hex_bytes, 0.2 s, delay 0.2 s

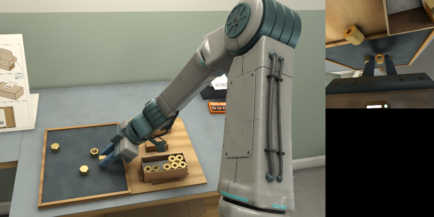R -109 668 548, -64 76 -6, 9 0 -100, 24. Base. Camera 1509, 6 65 76, 100 -9 0

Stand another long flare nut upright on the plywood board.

7FC8057F47BF99B77AD50800800800
